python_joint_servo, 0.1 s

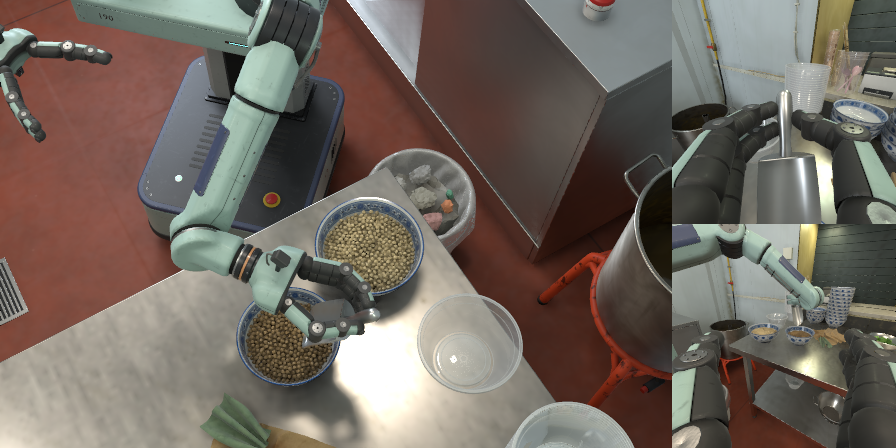R joints 22 27 2 134 58 80 -97, 492 -87 294, 31 95 -7, 95 -31 -3, 152, tips 0 -92 177, 15 90 178, -15 90 178. L joints 4 59 3 71 109 -111 79, 759 508 263, 14 98 -15, 99 -13 8, 13, tips 0 20 176, 15 -16 178, -15 -15 178. Torso joints 535. Camera 1273 612 1547, -45 -12 -88, -26 97 0
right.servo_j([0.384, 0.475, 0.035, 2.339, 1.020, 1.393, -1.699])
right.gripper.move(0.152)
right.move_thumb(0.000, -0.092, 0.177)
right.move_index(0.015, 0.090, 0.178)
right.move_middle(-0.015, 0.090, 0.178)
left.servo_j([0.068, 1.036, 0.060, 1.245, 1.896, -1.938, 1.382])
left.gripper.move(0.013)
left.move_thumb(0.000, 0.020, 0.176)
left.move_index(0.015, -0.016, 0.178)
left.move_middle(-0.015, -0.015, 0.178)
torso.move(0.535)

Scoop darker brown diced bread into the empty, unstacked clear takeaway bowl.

right.servo_j([0.385, 0.475, 0.035, 2.338, 1.019, 1.394, -1.699])
left.servo_j([0.069, 1.042, 0.046, 1.242, 1.888, -1.945, 1.390])
left.gripper.move(0.000)
left.move_thumb(0.000, -0.004, 0.165)
left.move_index(0.015, 0.004, 0.170)
left.move_middle(-0.015, 0.004, 0.170)
